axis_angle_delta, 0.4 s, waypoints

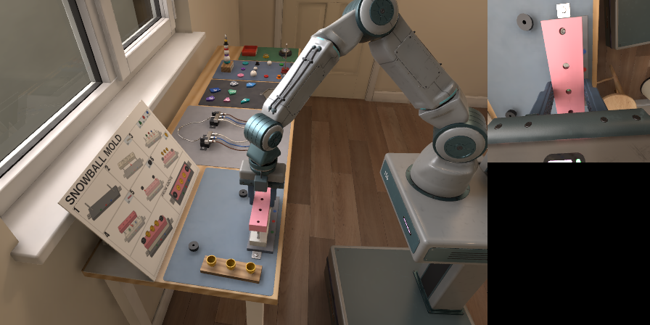R 559 105 93, 0 0 -100, -99 11 0, 44. Base. Camera 556 713 740, 6 -76 -64, -100 -6 -3

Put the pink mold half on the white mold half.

position: 0.0 0.0 -0.7; gripper: 3.3
base: 0.0 0.0 0.0
